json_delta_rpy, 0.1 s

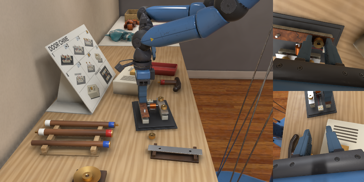R 496 -233 157, -6 70 -71, 100 9 0, 36. L 528 -36 55, 0 0 -100, 8 -100 0, 32. Base. Camera 545 879 509, 1 -91 -42, -100 0 -1

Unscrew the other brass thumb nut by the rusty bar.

{"left": {"grip": 0.00}}
